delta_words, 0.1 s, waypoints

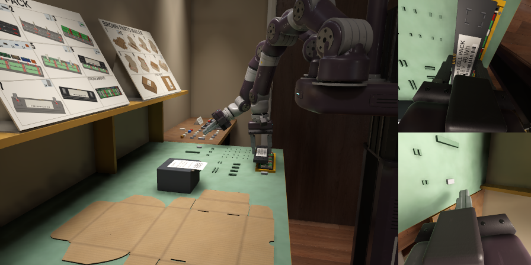R 32 308 1463, -79 61 -2, -61 -79 -2, 0. L 258 334 1219, 9 100 -3, 97 -9 -24, 54. Base. Camera 384, 0 21 98, 100 -1 0

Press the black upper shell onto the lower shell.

R right 0 tipaway 0 L right 16 down 4 near 4 tipnear 1 tipright 3 close 10
